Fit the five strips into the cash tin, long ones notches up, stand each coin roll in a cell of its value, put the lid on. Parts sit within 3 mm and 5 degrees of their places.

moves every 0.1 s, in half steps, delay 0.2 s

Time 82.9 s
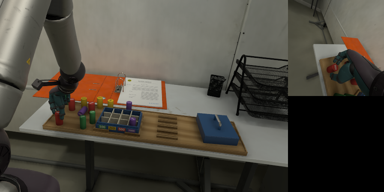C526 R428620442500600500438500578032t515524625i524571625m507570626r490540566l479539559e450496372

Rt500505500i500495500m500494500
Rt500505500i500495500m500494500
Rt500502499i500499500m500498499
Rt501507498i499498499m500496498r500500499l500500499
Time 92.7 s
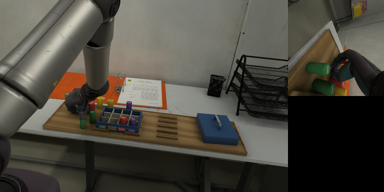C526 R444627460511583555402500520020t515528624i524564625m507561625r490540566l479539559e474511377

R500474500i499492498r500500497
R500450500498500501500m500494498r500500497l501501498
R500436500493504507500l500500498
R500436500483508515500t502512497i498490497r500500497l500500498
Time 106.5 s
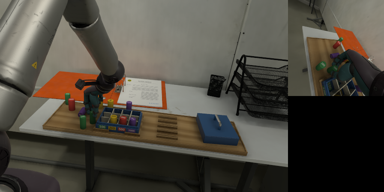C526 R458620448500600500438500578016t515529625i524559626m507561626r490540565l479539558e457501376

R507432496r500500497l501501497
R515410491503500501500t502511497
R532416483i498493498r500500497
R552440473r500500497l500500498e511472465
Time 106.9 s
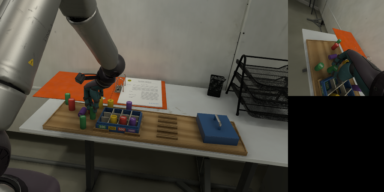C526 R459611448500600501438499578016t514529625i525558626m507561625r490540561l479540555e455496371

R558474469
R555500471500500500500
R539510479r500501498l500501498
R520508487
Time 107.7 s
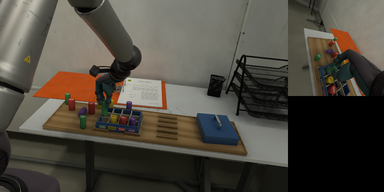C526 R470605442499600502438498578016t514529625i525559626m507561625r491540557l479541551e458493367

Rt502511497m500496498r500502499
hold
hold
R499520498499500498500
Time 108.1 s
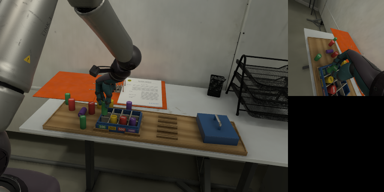C526 R470605442500600501438499578016t515529625i525559626m506560625r490542556l478542551e458493367

R497544499498500497500
R496560500496500498500
R498560501
R500550500
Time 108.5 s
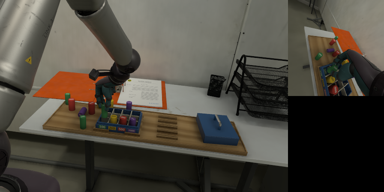C526 R470610442501600500438500578016t515529625i525559626m506561625r490543556l478542551e459495368

R501538497
R499522498
hold
R499502498
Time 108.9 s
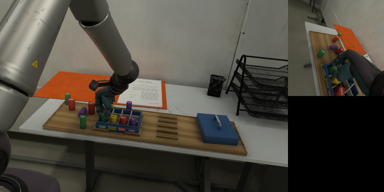C526 R470618442501600499438501578016t515529625i525559626m506561625r490543556l478542551e461500373

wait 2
Rt501506499i499496499m500498500
Rt501500500i500500501m500500501
Rt500498500i500502500m500502500
Rt500496499i500504499m500504499
Rt500491499i500513499m500511499r500499502l500499501
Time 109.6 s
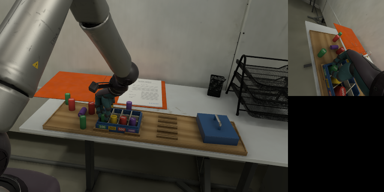C526 R470619442501600500438501578018t515528625i525560627m506561626r490543556l478542551e461500373

Ri499512499m500509500r500498506l500498505
Rt500497500i499508499r500498506l500499504
Rt500501500i499502499r500498504l501498504
R499482498t500503500i500499500r500500504l501499504
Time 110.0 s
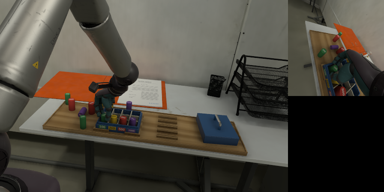C526 R470619442501600500438501578036t515520624i524571626m506571625r490541559l478540553e461500373

R499454498502498499500r500500504l501499504
R492438502505492497500e487470471
R483442506513480494500
R474460511520470490500r500500501l500500501
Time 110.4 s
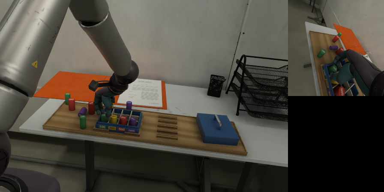C526 R470615442501600500437501578034t515522624i524571625m506571625r490540565l479539558e460497371

R466476516523464488500
R463486520523462488500
R460492522523462488500
R460496522525460487500
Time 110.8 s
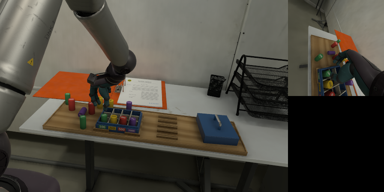C526 R465608445506599512425497566034t515523624i524571625m506571625r490540566l479539559e460495368

R460500522525462487500
R461500521526462489500
R461500521524462490500
R461500521523462488500
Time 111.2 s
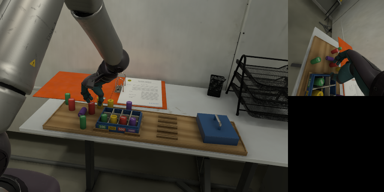C526 R458607450509596528411495546034t515523624i524571625m506571625r490540566l479539560e461495368

R459502521523462488500
R459506521523462488500
R460512522523464488500e516520518
R466524521518470491500
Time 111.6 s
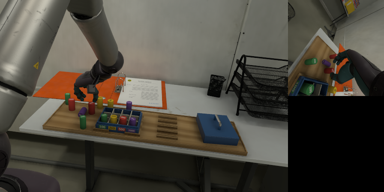C526 R453608454508591541404496527034t515523624i524571625m506571625r490540566l479539560e461497370

R473538517511482495500
R481538511
hold
hold
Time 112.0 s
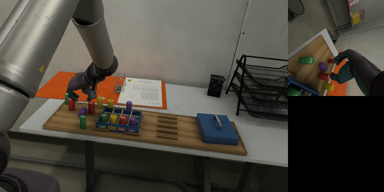C526 R446612459504585552400500508034t515523624i524571625m506571625r490540566l479539560e464502374

R499500498
hold
hold
hold
hold
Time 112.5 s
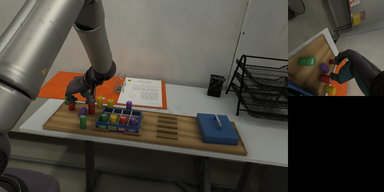C526 R445614459504585552400500508034t515523624i524571625m506571625r490540566l479539560e464503375

R501520497
R501540497
R502554499
R500554500
R502546499
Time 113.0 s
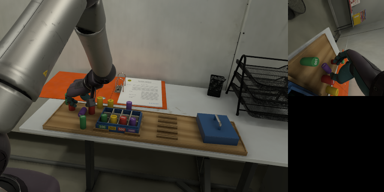C526 R445619459504585552400500508034t515523624i524571625m506571625r490540566l479539560e465505376

R501536497
R502520499
hold
hold
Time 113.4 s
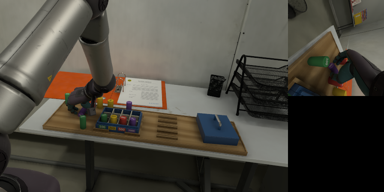C526 R445627459504585552400500508034t515523624i524571625m506571625r490540566l479539560e468511380

hold
Rt500504500i500495500m500495500
hold
Rt500504500i500495500m500495500
Rt500503500i500494500m500495500
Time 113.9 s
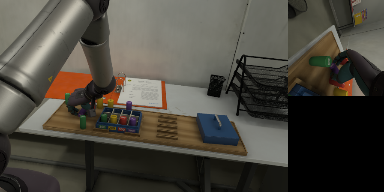C526 R445627459504585552400499508028t515525624i524568626m506568625r490540566l479539560e468511380

Rt500503500i500495500m500495500
Rt500503500i500494500m500495500
Rt500499500i500499499m500495500
R501500497t500504499i499496499m500499499
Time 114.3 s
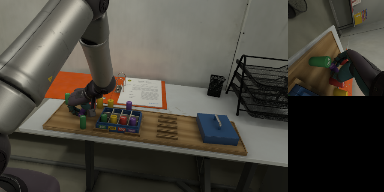C526 R445627459504585552400499508021t515528624i524564626m506563625r490540566l479539560e468511380

Rt501512497i499493498m500496498r500500497l500501498
Rt502520494i498490497m500494496l501500497
Rt502517495i499491497m500494497r500500497l501500497
Rt501514497m500494498r500500497l501501497
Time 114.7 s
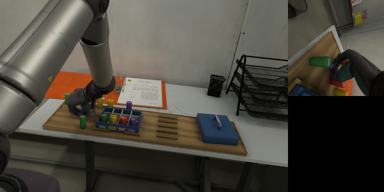C526 R445627459504585552400499508018t515529624i524562626m506562625r490540564l479539558e468511380

Ri499492498r500500497l501500497
Rr500500497l500500498
Rr500500497l500500498
Rt502516495i498491497m499493497l500500498
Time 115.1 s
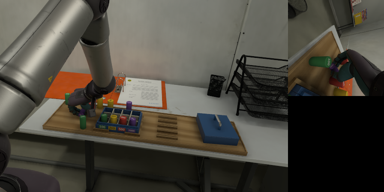C526 R445627459504585552400500508018t515529624i524562626m507562625r490540561l479539554e468511380

Rt502518494i498490497m499492497r500501497l500501498
Rt502520493i498489496
Rt502514496i499492498m500494498l500501499
R500496500t502513496r499501499l500501499
R500494500
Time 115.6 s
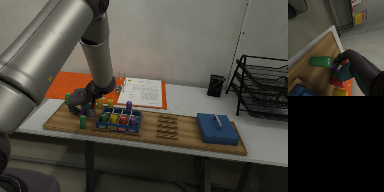C526 R445627459504585552400500508018t515529624i524562626m506561625r491541557l479540552e468511380

R500486500r499501499l500501499
R499478498r500502499
R501464497m499495498
R501448497
R502440499493504504500
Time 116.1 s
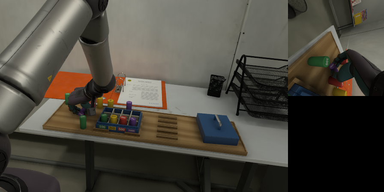C526 R445625459504585552400499508018t516529624i524563626m506560625r490543556l478542551e467509379

R501442502483510510500t501515496i498490497m500495498
R501452502473516517500t501517495i498489496e476486496
R501458502468518520500t502519494i498488496m500493497e482496502
R501460502464520522500
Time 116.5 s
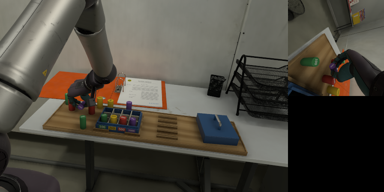C526 R445616459502588547401496511017t515529624i524563626m506560625r490543556l478542551e462504377

R497460499465520524500
R493464497465520524500
R490466495467520523500
R486472492466520521500
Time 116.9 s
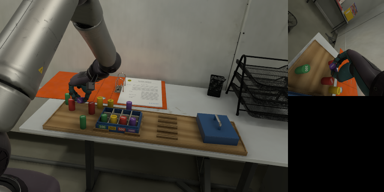C526 R445609459494596528404487525017t515530624i524562626m506560625r490543556l478542551e460504377

R482476490464520522500
R478482488465520524500
R476486487465520524500
R474490485467518523500
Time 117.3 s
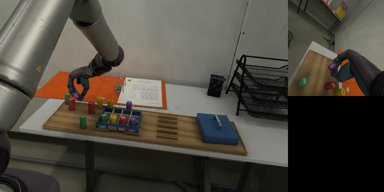C526 R442605457484598509410481539017t515530624i524562626m506560625r490543556l478542551e458505379

R475496482467518523500
R475498482467520523500
R475500482465520524500
R473500483464520522500
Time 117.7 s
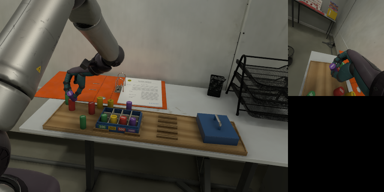C526 R437604454470595492418479553017t515530624i524562626m506560625r490543556l478542551e458507380

R475500482464518522500
R475502482465520524500
R475504482467520523500e511516510
R475508482467520523500e513518511
